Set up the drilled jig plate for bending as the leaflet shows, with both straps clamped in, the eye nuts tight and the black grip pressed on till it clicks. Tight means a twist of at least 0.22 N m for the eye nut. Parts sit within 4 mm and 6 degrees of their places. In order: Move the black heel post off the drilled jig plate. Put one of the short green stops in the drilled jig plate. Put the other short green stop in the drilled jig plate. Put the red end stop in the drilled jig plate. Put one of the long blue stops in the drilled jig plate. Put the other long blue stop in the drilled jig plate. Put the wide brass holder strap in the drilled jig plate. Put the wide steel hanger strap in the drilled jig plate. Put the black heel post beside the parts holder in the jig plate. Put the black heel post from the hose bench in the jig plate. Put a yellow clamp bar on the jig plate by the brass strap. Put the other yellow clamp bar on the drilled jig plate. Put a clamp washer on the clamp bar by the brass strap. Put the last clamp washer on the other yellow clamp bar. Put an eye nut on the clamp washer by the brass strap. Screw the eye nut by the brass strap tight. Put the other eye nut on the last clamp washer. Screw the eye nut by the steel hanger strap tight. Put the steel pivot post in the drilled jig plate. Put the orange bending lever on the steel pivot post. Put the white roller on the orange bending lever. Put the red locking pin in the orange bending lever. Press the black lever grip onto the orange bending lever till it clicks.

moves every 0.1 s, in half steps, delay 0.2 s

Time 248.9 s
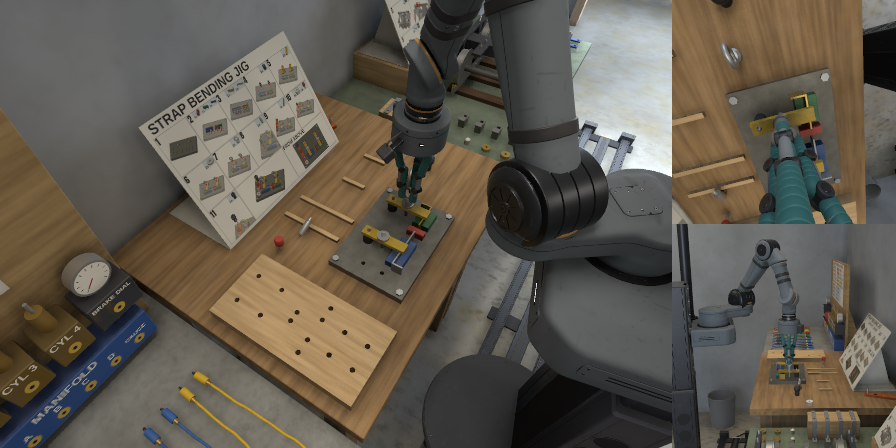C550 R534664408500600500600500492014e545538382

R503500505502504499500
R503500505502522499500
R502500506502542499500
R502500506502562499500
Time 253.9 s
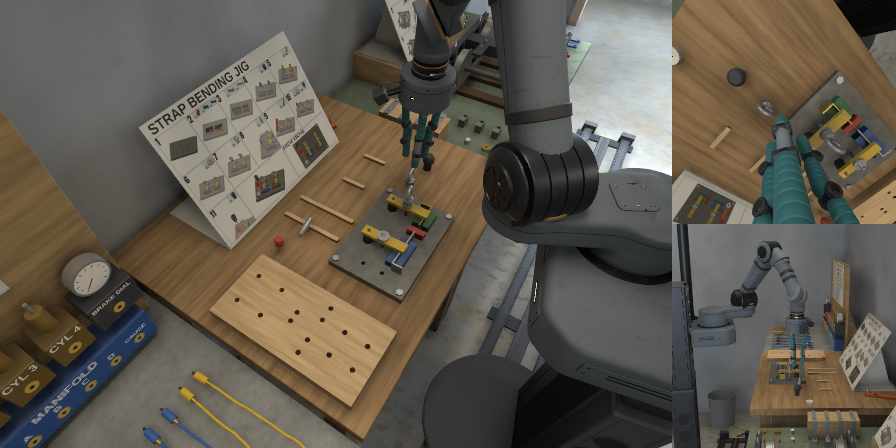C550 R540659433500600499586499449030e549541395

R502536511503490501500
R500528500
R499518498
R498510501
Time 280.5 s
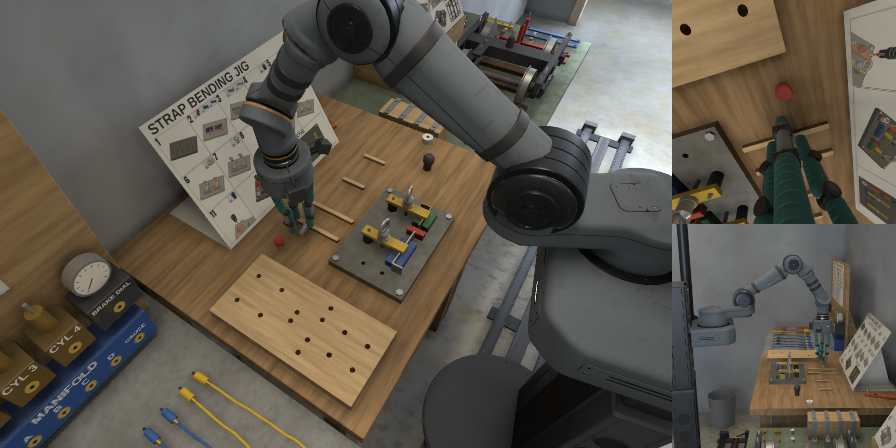C550 R477674397507599508401506513027e506556374

R495528503493494505500
R498532504493496505500
R499528503
R501524502
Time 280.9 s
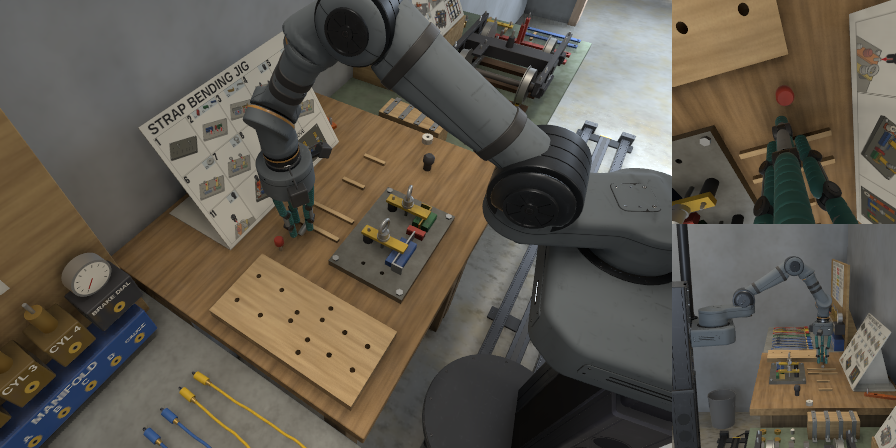C550 R476678398504600505401504510027e505559377

R500520500
R500512500
hold
hold
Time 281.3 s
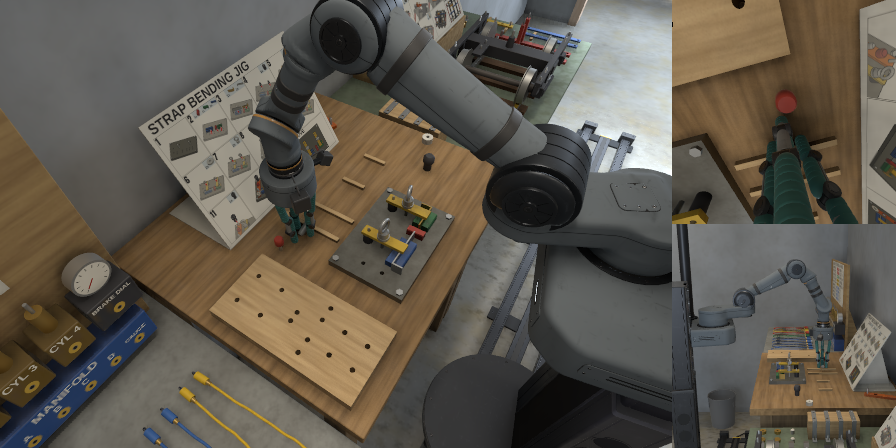C550 R476683398504600505401503510027e504562378

R500500500500500500482
hold
hold
hold
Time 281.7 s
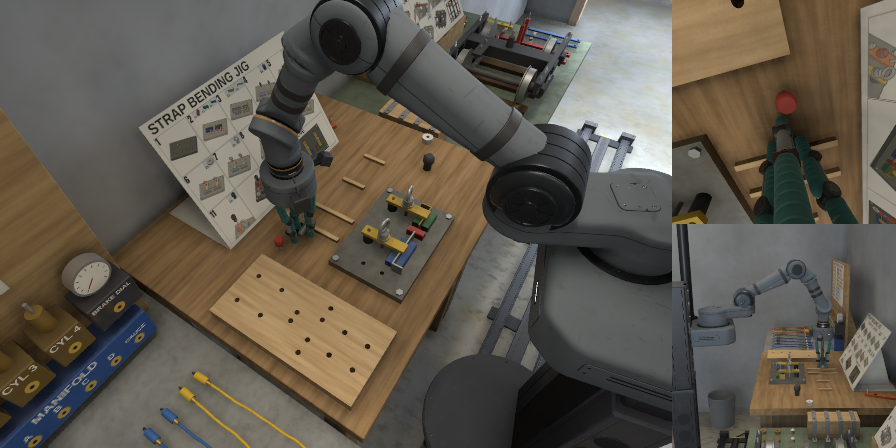C550 R476683398504600505401503510022e504562378

hold
hold
hold
hold
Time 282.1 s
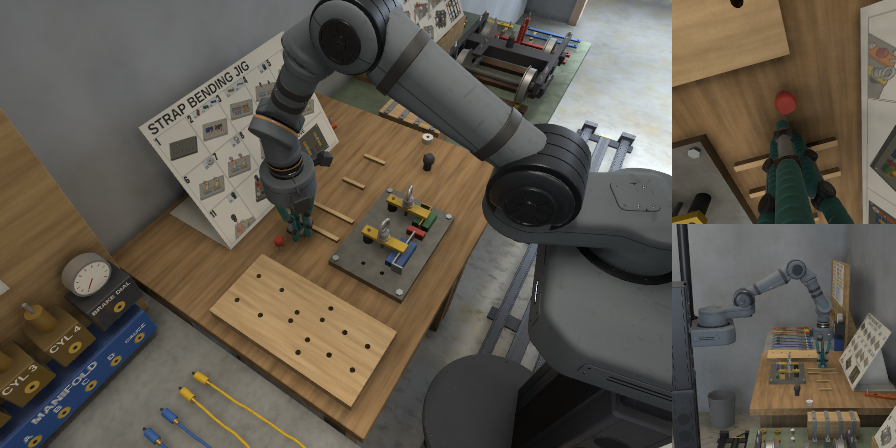C550 R476683398504600505401503510016e504562378

R500478500
R499458496
R501456477497500502500
R503466452493498505500
R500480420489498505500
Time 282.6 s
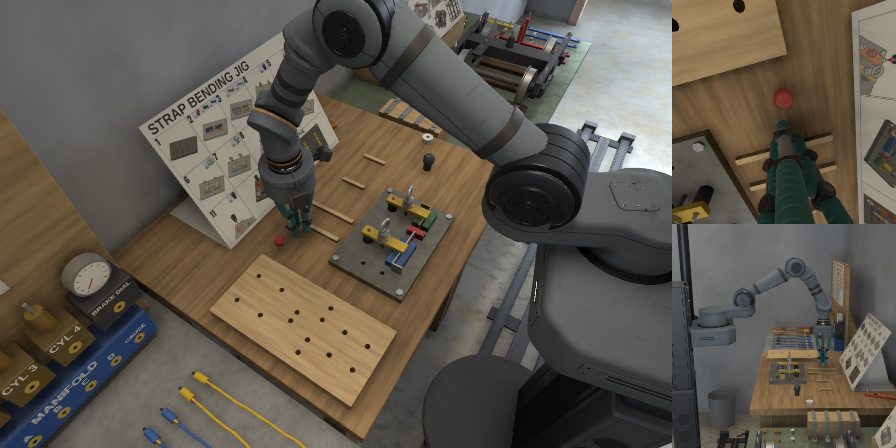C550 R476677397503600505401503510016e507556376

R501490392486498507500
R501492378482498510500
R501492375481498511500
R501492375481498511500
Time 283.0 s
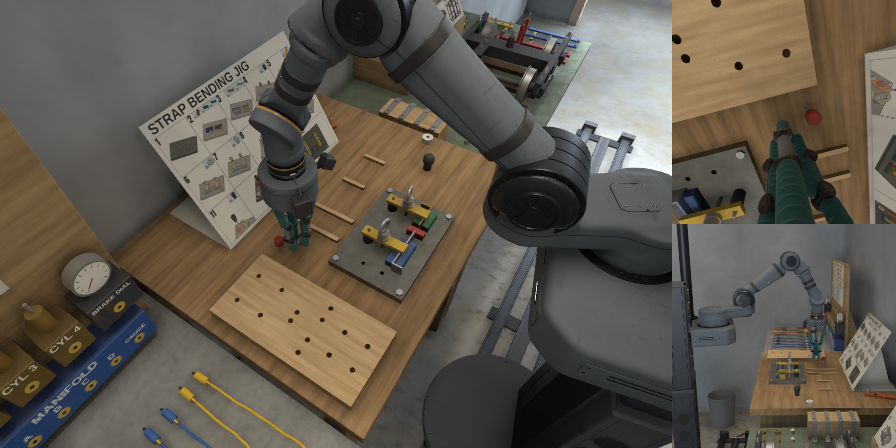C550 R476673378498600496400498508016e509550366

R500492376482498513500
R501492378482498513500
R500492381482498510500
R499492396484498509500
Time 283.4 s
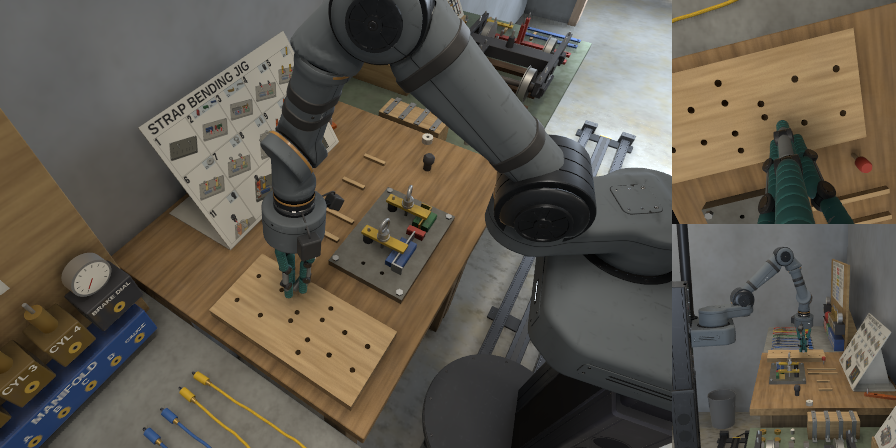C550 R477671347488598482401489508016e510546354

R499494413487500509500
R498502438490500507500e511512456
R502510460493498505500e509520467
R502514482e503518483
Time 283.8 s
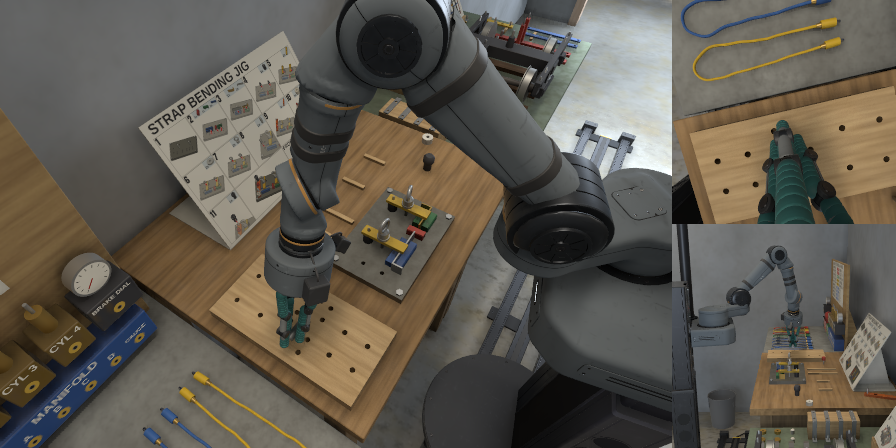C550 R477670329483595473402485508016e512546342

R499512496e502510492
R499510503e502510496
R500506500
hold
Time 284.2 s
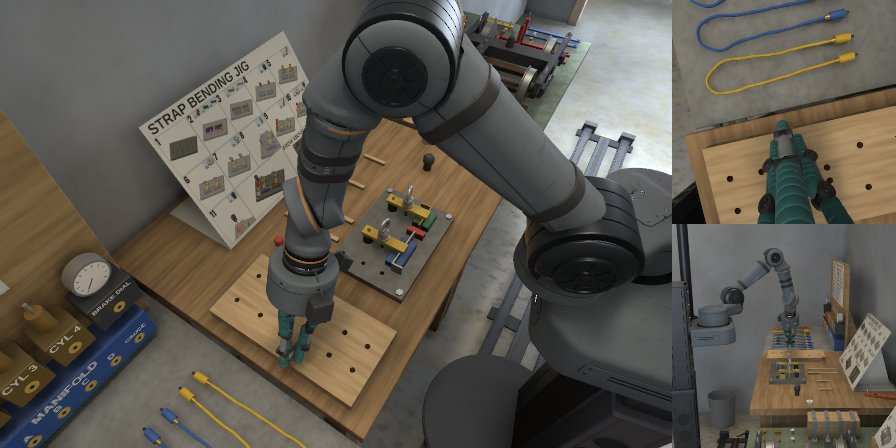C550 R477673325482594471402483508016e513549340

hold
hold
hold
hold
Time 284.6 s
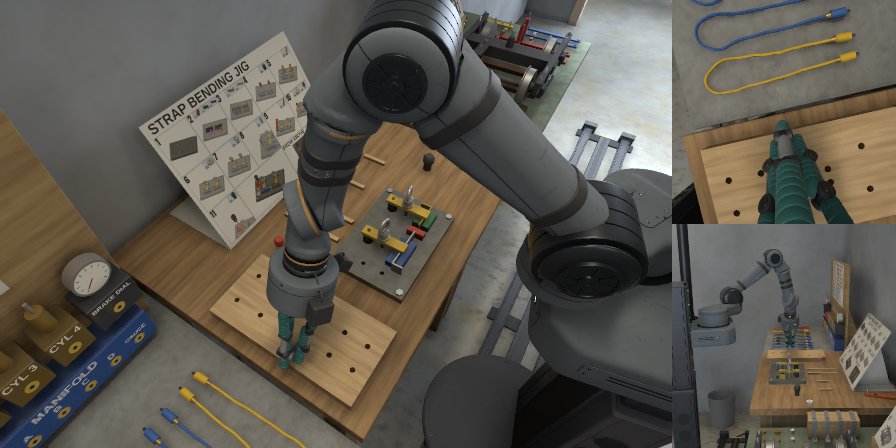C550 R477673325482594471402483508016e513550339

R498500501500502500500
R494500499502504499500
R494502499
R497506499e501508494
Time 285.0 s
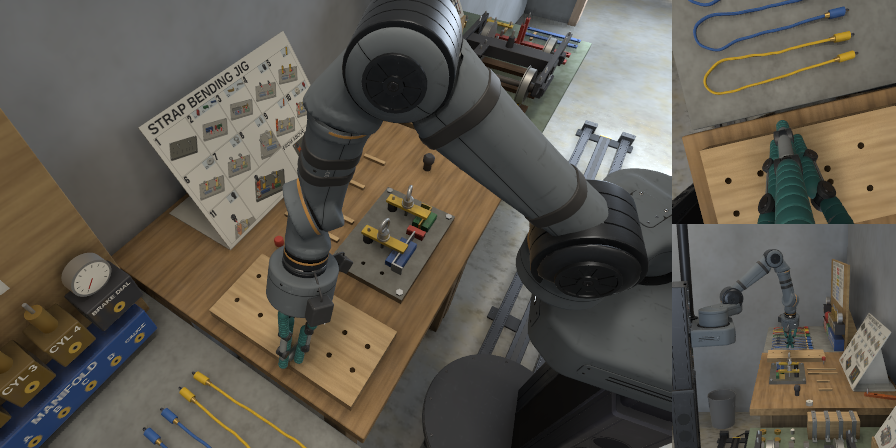C550 R476673325482594472402484509016e512550339

R500508500e504512495
R500510500e502508496
R500510500e501508497
R498510501e501510497
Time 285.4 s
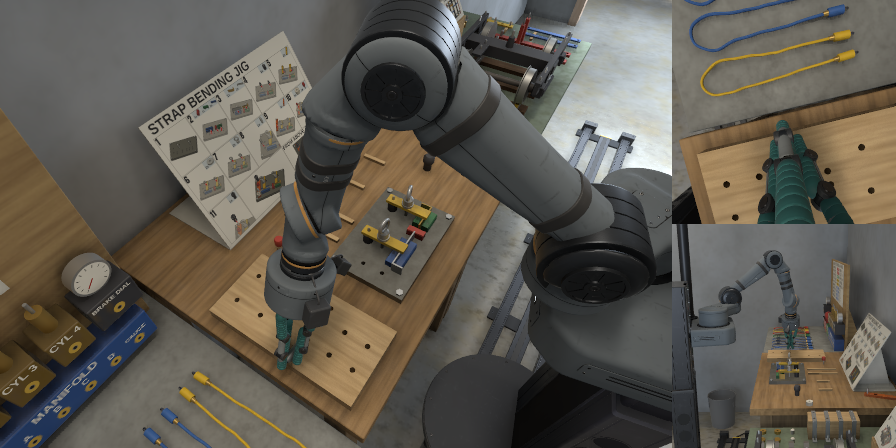C550 R476675325482594472402484509016e512552338

R498510501e501510497
R500510500e502510496
R500500500
hold
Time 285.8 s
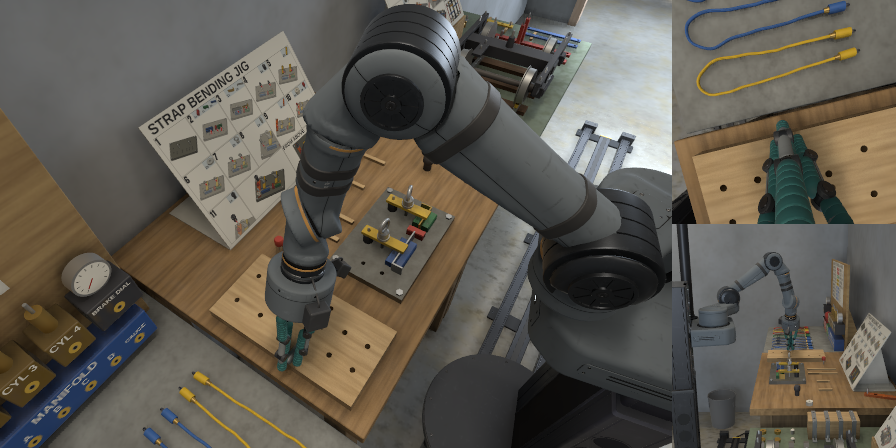C550 R476677325481594473402483509016e513554338

hold
hold
hold
hold
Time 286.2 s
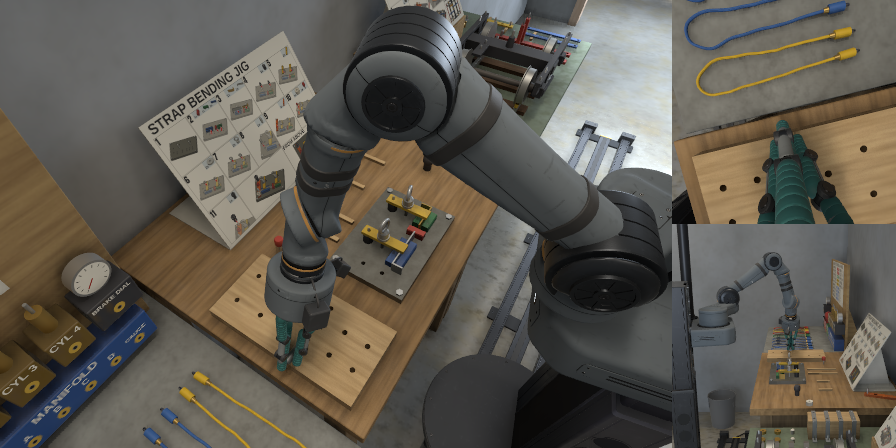C550 R476677325482594472402484509016e513553338

R500500500500500500515
R500500500500500500508
hold
hold
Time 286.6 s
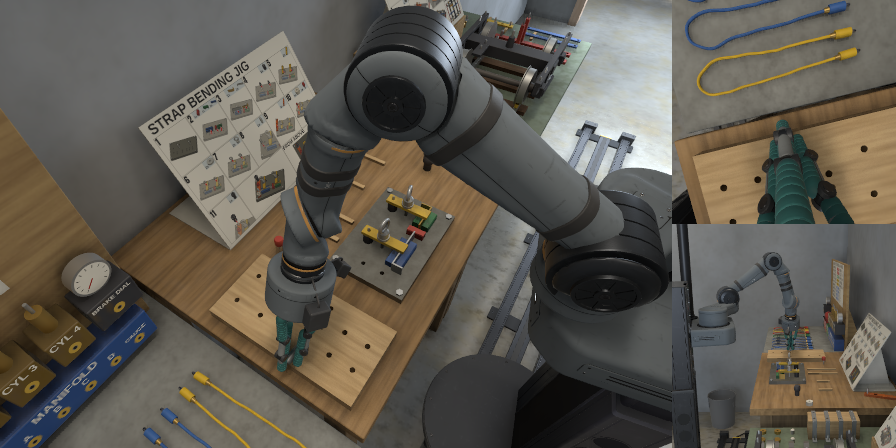C550 R476676325482594472402484509024e513553338

hold
R500488500
R500464500500500500503
R501452497505500494500
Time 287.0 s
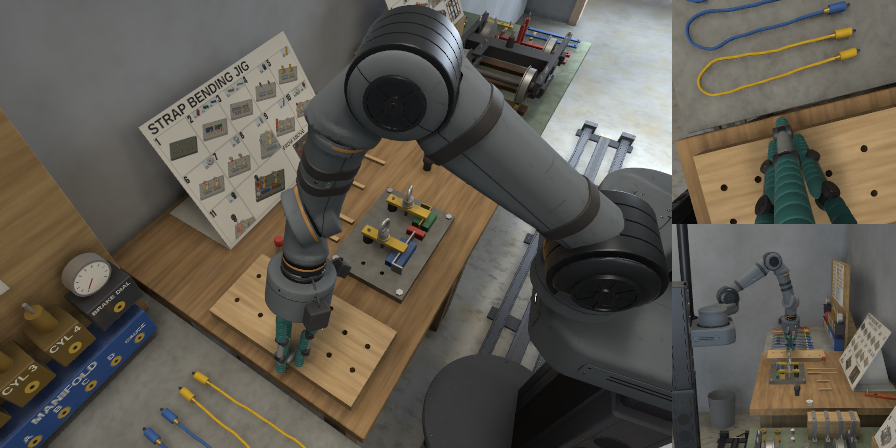C550 R476674325482594472402484509025e514552338

R501456494515500487500
R497474492523500484500
R494492492526500482500
R494500492528498481500
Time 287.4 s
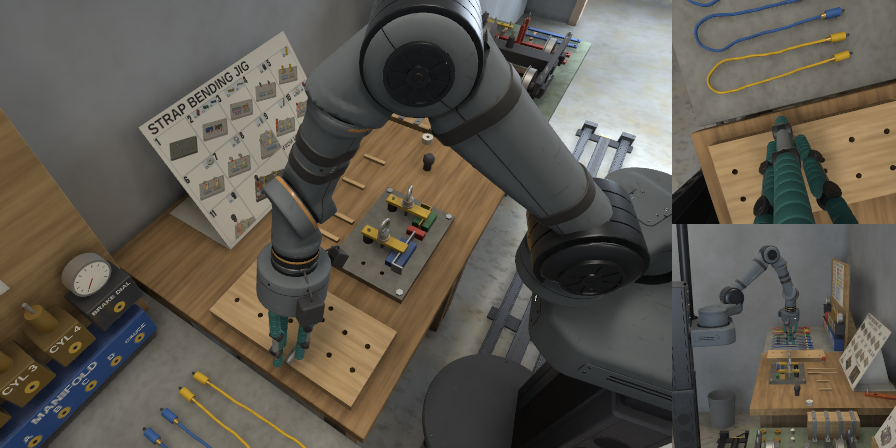C550 R476666324489598482401490508027e515544333

R495502493533500477500
R494502492541500474500
R492502491544500472500
R492502491544500472500
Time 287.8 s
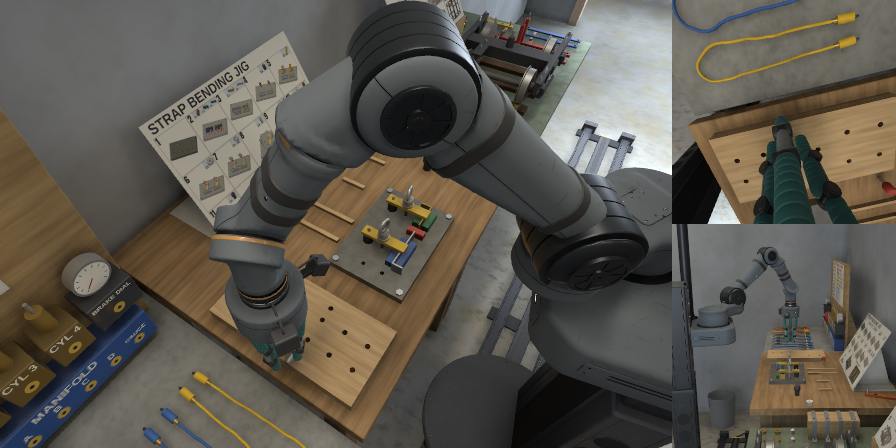C550 R475666322506600507400505507027e510550321

R493502490542498473500
R493500490542498473500
R496508491534500479500
R499520491523500484500
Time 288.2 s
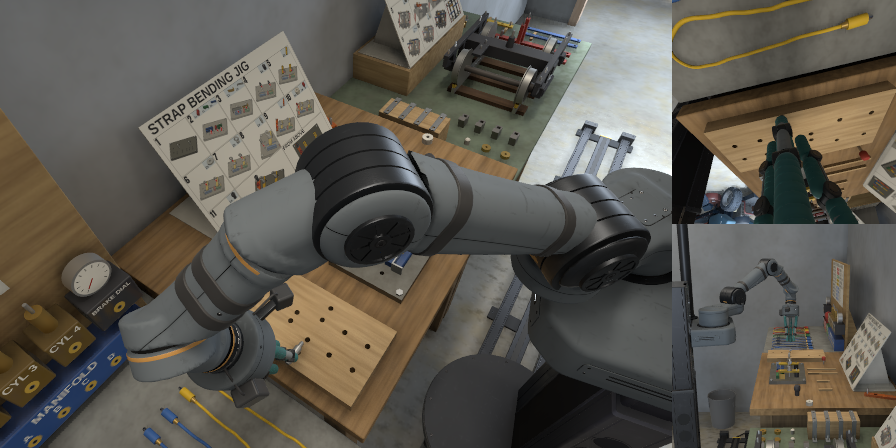C550 R472666320527587541404525512027e501569307

R502522496513500491500
R503520498
R503514498
R501508497
